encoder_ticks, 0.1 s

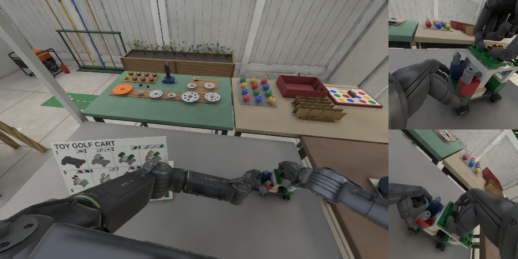R joints 27 78 -57 128 28 -54 65, 420 -294 885, 0 1 -100, 100 2 0, 7, tips 15 24 91, 15 50 92, 6 36 57, -8 35 51, -18 34 47. L joints 44 -3 -98 74 -14 -42 140, 420 -251 805, 1 -76 -64, -100 -2 0, 41, tips 13 -3 105, 13 -74 106, 6 -38 53, -9 -36 47, -18 -35 43. Torso joints 763. Base. Head 10 48. Camera 130 11 1432, 66 12 -75, 17 -98 0
2359,2934,1398,3506,2368,1437,2788,7,15,24,91,15,50,92,6,36,57,-8,35,51,-18,34,47,2553,2016,933,2894,1893,1574,3639,41,13,-3,105,13,-74,106,6,-38,53,-9,-36,47,-18,-35,43,763,0,0,2048,2161,2595

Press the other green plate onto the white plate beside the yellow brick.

2357,2934,1397,3506,2366,1438,2789,3,15,26,90,16,47,91,6,36,57,-8,35,51,-18,34,47,2553,2016,934,2895,1894,1573,3639,25,14,-16,105,13,-63,105,6,-38,53,-9,-35,47,-18,-35,43,763,0,0,2048,2161,2595
